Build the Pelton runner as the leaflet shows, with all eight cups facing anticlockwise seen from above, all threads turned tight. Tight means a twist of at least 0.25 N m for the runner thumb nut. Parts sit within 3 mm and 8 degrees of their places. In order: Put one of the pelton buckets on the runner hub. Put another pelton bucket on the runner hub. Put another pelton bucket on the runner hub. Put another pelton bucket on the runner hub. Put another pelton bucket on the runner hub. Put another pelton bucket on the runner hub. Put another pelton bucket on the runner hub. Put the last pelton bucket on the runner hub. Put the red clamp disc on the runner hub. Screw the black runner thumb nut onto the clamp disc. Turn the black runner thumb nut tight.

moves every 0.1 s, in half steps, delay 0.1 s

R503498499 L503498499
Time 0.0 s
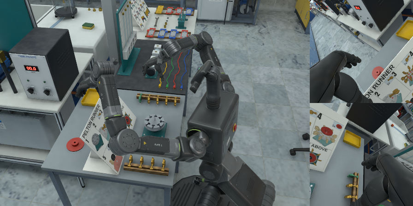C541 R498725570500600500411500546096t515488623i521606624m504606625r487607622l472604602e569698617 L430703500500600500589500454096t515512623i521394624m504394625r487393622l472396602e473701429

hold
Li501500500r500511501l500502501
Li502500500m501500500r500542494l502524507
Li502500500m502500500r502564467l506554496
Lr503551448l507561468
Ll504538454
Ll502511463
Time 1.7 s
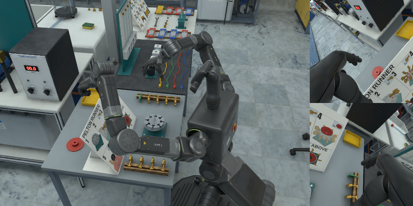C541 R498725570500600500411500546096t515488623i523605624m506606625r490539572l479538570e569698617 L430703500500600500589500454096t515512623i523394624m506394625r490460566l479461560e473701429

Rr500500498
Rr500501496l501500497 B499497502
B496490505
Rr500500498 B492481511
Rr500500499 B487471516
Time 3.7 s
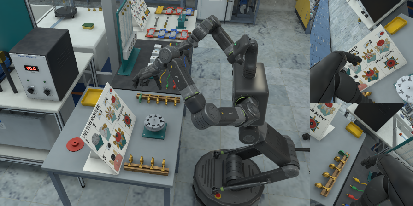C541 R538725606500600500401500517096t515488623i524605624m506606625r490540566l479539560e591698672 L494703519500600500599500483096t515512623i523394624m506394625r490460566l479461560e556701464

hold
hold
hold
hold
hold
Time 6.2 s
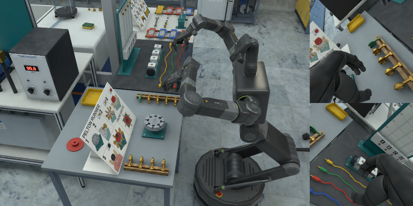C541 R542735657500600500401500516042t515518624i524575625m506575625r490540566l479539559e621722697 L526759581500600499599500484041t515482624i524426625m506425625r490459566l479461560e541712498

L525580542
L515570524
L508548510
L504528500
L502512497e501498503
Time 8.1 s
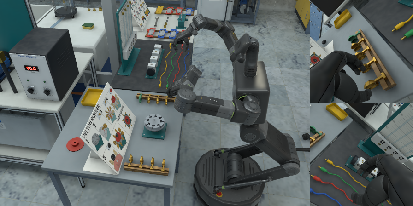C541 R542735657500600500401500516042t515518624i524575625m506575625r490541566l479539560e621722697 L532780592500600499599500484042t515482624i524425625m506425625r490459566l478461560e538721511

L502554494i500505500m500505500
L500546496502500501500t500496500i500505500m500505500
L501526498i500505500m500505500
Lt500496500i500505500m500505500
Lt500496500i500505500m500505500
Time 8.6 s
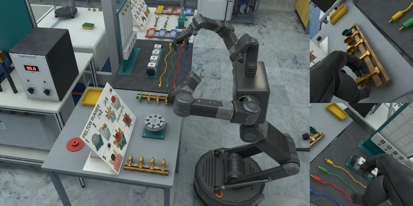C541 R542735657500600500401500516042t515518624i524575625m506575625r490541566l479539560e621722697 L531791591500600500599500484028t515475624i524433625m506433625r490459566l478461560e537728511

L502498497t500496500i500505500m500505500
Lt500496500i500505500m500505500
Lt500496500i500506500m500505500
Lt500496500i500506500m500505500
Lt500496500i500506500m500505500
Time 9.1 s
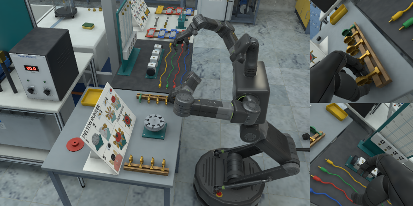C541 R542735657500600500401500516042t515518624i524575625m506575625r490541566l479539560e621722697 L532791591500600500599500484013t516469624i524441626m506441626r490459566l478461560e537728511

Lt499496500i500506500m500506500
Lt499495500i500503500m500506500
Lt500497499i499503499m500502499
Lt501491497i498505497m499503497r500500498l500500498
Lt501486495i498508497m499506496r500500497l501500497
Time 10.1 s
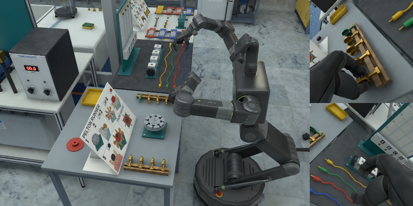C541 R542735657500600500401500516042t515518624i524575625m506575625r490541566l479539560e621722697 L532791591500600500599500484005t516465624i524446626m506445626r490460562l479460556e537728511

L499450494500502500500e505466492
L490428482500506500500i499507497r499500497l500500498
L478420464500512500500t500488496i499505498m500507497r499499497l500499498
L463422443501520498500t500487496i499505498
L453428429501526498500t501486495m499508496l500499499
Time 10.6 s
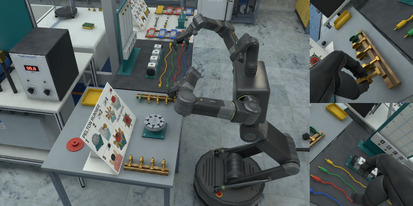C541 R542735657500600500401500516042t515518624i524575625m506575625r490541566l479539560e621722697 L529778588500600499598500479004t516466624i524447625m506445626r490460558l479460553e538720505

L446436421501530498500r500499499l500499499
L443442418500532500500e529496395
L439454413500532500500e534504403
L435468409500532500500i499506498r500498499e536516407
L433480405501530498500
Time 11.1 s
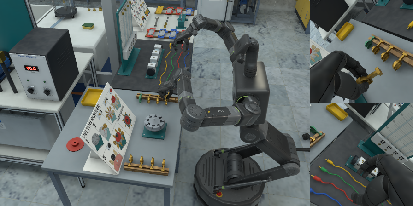C541 R542735657500600500401500516042t515518624i524575625m506575625r490541566l479539560e621722697 L512761564501600500587499451004t515465624i524447625m506445626r490458556l478458551e547719471

L432490402501530498500
L434496403500532500500
L433498405500532500500
L434500406500530500500
L438504408499530502500e512516481
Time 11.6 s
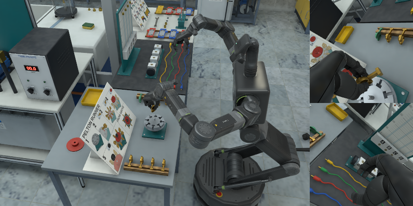C541 R542735657500600500401500516042t515518624i524575625m506575625r490541566l479539560e621722697 L496760541502600500572498430004t515465624i524447626m506445626r490457556l478458551e553726459

L448522422499526502500
L460542441500520500500
L478550467500510500500
L491542487499504502500
L499524497
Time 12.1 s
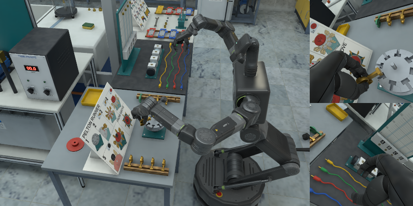C541 R542735657500600500401500516042t515518624i524575625m506575625r490541566l479539560e621722697 L483768523503600500556498417004t515465624i524447626m506445626r490457556l478458551e555733456

L503508499
hold
hold
hold
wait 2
L503496502
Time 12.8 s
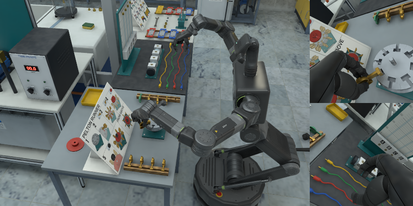C541 R542735657500600500401500516042t515518624i524575625m506575625r490541566l479539560e621722697 L483772522502600499556498417004t515465624i524447626m506445626r490457556l478458551e555734456

hold
hold
hold
L502500501499498502500
L502504501496492502500
L502504501496490502500
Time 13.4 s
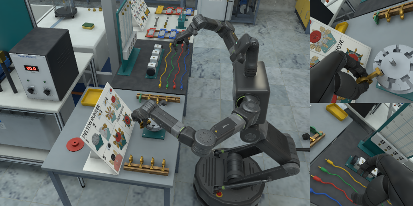C541 R542735657500600500401500516042t515518624i524575625m506575625r490541566l479539560e621722697 L483772523502600499556498417004t515465624i524447626m506445626r490457556l478458551e555734456

L503502499
L503502499
L501504498499500502500
L501506498
L503506499500500500500t500487496
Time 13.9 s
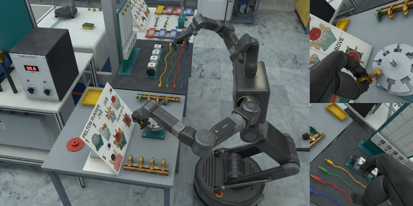C541 R542735657500600500401500516042t515518624i524575625m506575625r490541566l479539560e621722697 L483774523500600497560497420004t515465624i524447626m506445626r490457556l478458551e555734456

L503504499
hold
hold
hold
L502500501
L502504501
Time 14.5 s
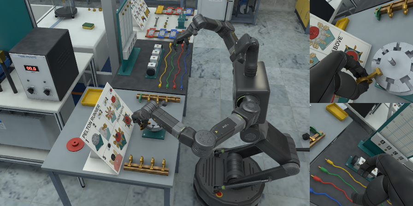C541 R542735657500600500401500516042t515518624i524575625m506575625r490541566l479539560e621722697 L483775523500600497560497420004t515466624i524447625m506445626r490457556l478458551e555735455

L503506499500502500500
L503508499
L503508499
L503508499
L503504499
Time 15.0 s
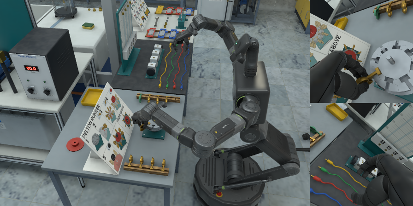C541 R542735657500600500401500516042t515518624i524575625m506575625r490541566l479539560e621722697 L483777523500600497559497420004t515466624i524447625m506445626r490457556l478458551e555736455

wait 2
Lt500489497i499504498m500506497
Lt500496499i500501499m500502499
Lt500501500i500499500m500499500
L502492501t500501500i500499500m500499500
L502470501t500502500i500498500m500498500
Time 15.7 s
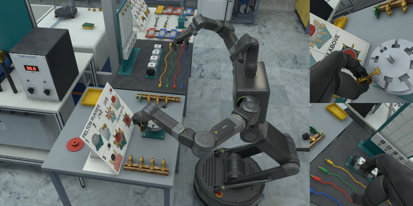C541 R542735657500600500401500516042t515518624i524575625m506575625r490541566l479539560e621722697 L483778523500600497559497420007t515467624i524446625m506444626r490457556l478458551e555736455

L503448502t500502500i500498500m500498500
L511436516500494500500t500506500i500493500m500493500r500501501l500501501e494466510
L521436537500486500500t500510500i500486500m500488500r500500503l501502503
L536454566500480500500t500515500i499484500m500484500r500501504l501502505
L545476588500472500500t500510500i500486500r500502507l500501503
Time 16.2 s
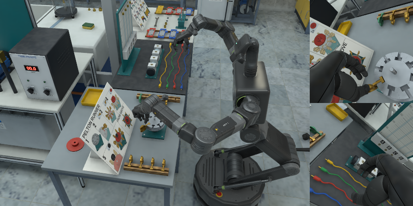C541 R542735657500600500401500516042t515518624i524575625m506575625r490541566l479539560e621722697 L486764529500600497565497424025t515475624i524435625m506434626r490457558l478460553e554729458

L551492602500468500500t500504500i500492500l500500502
L554496606502468501500r500500503l500500502e472470551
L553500603502468501500r500500502e470466562
L555502604502468501500r500500502
L554508601502466501500l500500502
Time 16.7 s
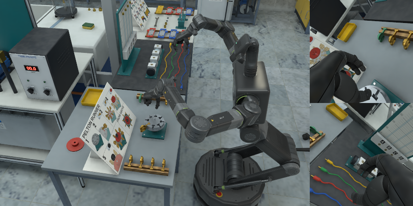C541 R542735657500600500401500516042t515518624i524575625m506575625r490541566l479539560e621722697 L498763554501600497582498443042t515482624i524425625m506425626r490459564l478461557e548723469

L553514603503466502500r500501501
L552522600502466501500e471484608
L550530596502468501500l501500501e478488612
L547540590502470501500e484500611
L541550576503474499500e489514600
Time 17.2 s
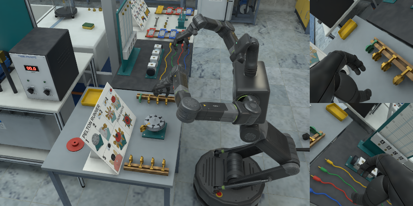C541 R542735657500600500401500516042t515518624i524575625m506575625r490541566l479539560e621722697 L512769584500600499596500473042t515482624i524425625m506425626r490460566l479461559e539718501

L525546547502484501500
L513538520502492501500
L507524504
L504510498
hold
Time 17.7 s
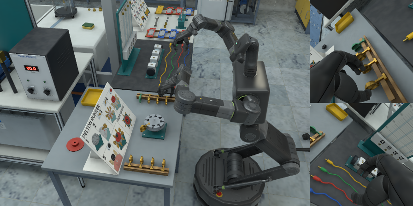C541 R542735657500600500401500516042t515518624i524575625m506575625r490541566l479539560e621722697 L517780594500600500599500484042t515482624i524425625m506425626r490460566l479461559e538722510

L503498499
hold
L501498498
hold
hold
L500498496
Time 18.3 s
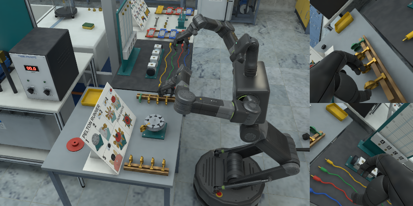C541 R542735657500600500401500516042t515518624i524575625m506575625r490541566l479539560e621722697 L517780594500600500599500484042t515482624i524425625m506425626r490460566l479461559e538722511

hold
hold
L502498497
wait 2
L502522497t500495500i500505500m500506499
L503544495
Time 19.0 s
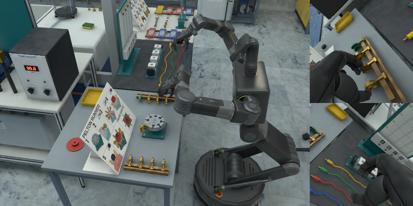C541 R542735657500600500401500516042t515518624i524575625m506575625r490541566l479539560e621722697 L517780594500600500599500484042t515482624i524425625m506425626r490460566l479461559e538722510

L502552497t500495500i500505500m500506500
L501546498t500496500i500505500m500505500e497522505
L502528497t500496500i500505500m500505500
Lt500496500i500505500m500505500
Lt500495500i500505500m500505500
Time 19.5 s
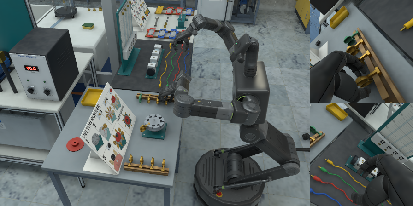C541 R542735657500600500401500516042t515518624i524575625m506575625r490541566l479539560e621722697 L517792593500600500599500484025t515474625i524433625m506435625r490460566l479461559e537728511

L501498498t500495500i500505500m500505500
Lt500495500i500505500m500505500
Lt500495500i500505500m500505500
Lt500495500i500506500m500505500
Lt500495500i500506500m500505500
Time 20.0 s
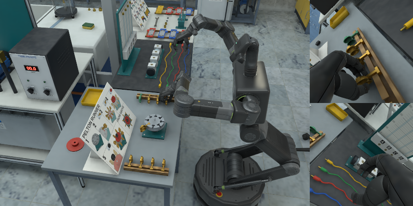C541 R542735657500600500401500516042t515518624i524575625m506575625r490541566l479539560e621722697 L517792593500600500599500484011t515467625i524441626m506442625r490460566l479461559e537728511

Lt500495500i500506500m500503500
Lt500500499i500505500m500500499
Lt500493498i499503499m500503498
Lt501487496i498505497m500506497r500500497l500500498
Lt501485495i498505497m500507497
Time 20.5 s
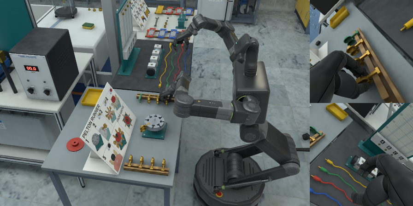C541 R542735657500600500401500516042t515518624i524575625m506575625r490541566l479539560e621722697 L517792593500600500599500484006t515466625i524445626m506444625r490460566l479461559e537728511

Lr500500497l501500497
Lm499508497r500500497
Lr500500497l501499498
Lr500500497l500500498
hold
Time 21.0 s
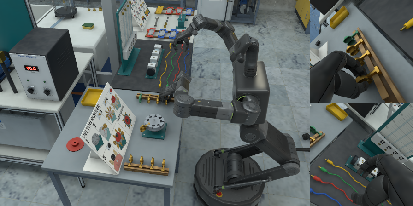C541 R542735657500600500401500516042t515518624i524575625m506575625r490541566l479539560e621722697 L517792593500600500599500484004t516464624i523445625m506444626r490460561l479460556e537728511

L502482497r500500497l500500498
L502456497
L498430485
L492414464i499506498m499508496r499499499l500499498e509452460
L483412437t500486496
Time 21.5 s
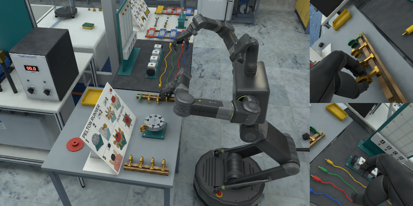C541 R542735657500600500401500516042t515518624i524575625m506575625r490541566l479539560e621722697 L517781591500600500599500484004t516464624i523445625m506444626r491460558l479460553e538722506

L479414418r500499499
L474426403r500499499l500499499
L471442389499500502500t501486495e525482397
L470460383e534494396
L469474378499502502500r500498499e539506394
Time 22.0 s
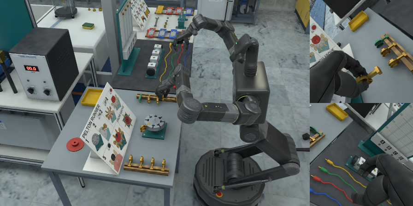C541 R542735657500600500401500516042t515518624i524575625m506575625r490541566l479539560e621722697 L511763570499600500599501484004t515464625i524446625m505444626r490459557l478459551e543716486

L468488375e544518398
L467494377e549522405
L467498377499500502500e553522413
L467498377e556524420
L470508383499500502500e555528429
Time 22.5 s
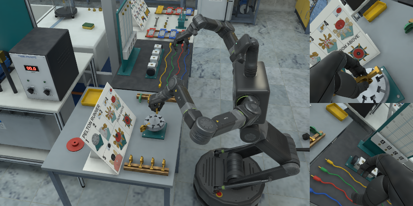C541 R542735657500600500401500516042t515518624i524575625m506575625r490541566l479539560e621722697 L502760537498600499598502483004t515464624i524446625m505444626r490457556l478458551e556720459

L475530401e548532443
L484546433
L491550466
L499538490499500502500
L501520498
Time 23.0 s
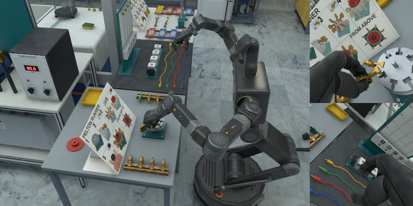C541 R542735657500600500401500516042t515518624i524575625m506575625r490541566l479539560e621722697 L496770514498600499598502482004t515464624i524446625m505444626r490457556l478458551e567729445

L503504499
hold
hold
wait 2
Lt500486496m500509496
L502496501
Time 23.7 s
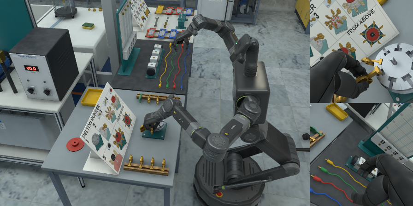C541 R542735657500600500401500516042t515518624i524575625m506575625r490541566l479539560e621722697 L496772514497600498598503482004t515464624i524446625m505444626r490457556l478458551e567729445

L502496504
hold
hold
hold
L501500498498500499500
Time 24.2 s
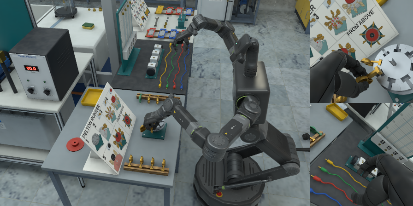C541 R542735657500600500401500516042t515518624i524575625m506575625r490541566l479539560e621722697 L496772515497600498598503482004t515464625i524446625m506444626r490457556l478458551e566729445

L503504499494498498500
L502506501494498498500
L502504501497498498500
L503502499
L503502499
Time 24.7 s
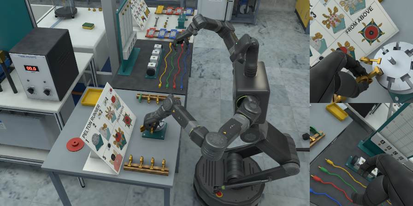C541 R542735657500600500401500516042t515518624i524575625m506575625r490541566l479539560e621722697 L496773515499600495599500484004t515464625i524446625m506444626r490457556l478458551e565729447

L503504499
L503506499
L501504498
hold
hold
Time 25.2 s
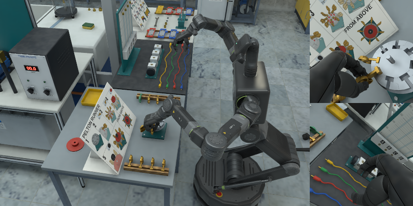C541 R542735657500600500401500516042t515518624i524575625m506575625r490541566l479539560e621722697 L496775515499600495599500484004t515464625i524446625m506444626r490457556l478458551e565729447

L503498499
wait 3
L502502501
L502506501
L503508499
L503508499
L503508499
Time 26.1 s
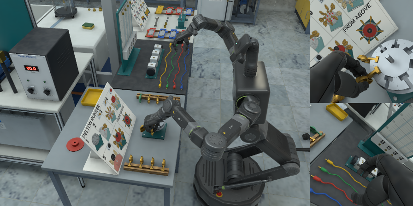C541 R542735657500600500401500516042t515518624i524575625m506575625r490541566l479539560e621722697 L496777515499600495599500484004t515464625i524446625m506444626r490457556l478458551e565730447

L503508499
hold
hold
hold
Lt500493498i500502499m500505498
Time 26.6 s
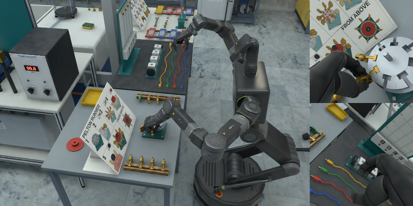C541 R542735657500600500401500516042t515518624i524575625m506575625r490541566l479539560e621722697 L496779515499600495599500484004t515464625i524446625m506444626r490457556l478458551e565731447

L501496498t500501500i500501500m500501500
Li500499500m500499500
L502492501t500501500i500498500m500498500
L502470501t500502500i500497500m500497500
L502446504t500503500i500497500m500497500
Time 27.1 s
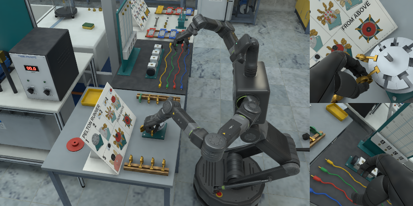C541 R542735657500600500401500516042t515518624i524575625m506575625r490541566l479539560e621722697 L496776515499600495599500484009t515466625i524443626m506441627r490457556l478458551e565730447

L504434519t500507499i500491499m500492499r500501504l500501503e491468513
L508434543t500511500i500487500m500488499
L508450576502500501500t500514499i500484500m500485499r500502507l501502506
L511476602t500510500m500490500l500501504
L512492615t500505500r499499503l500500503e442472579
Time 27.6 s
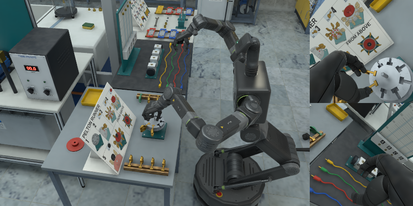C541 R542735657500600500401500516042t515518624i524575625m506575625r490541566l479539560e622721697 L498763530498600496599501484040t515481624i524426625m506426625r490459563l478460556e556722457

L512498619501500498500m500499500r500500502l500500502e447474587
L513498617503500499500r500500502e451482592
L514498618r500501503e456484598
L515506617503500499500r500501501l501500501e462490599
L513512617r500501501e467496607
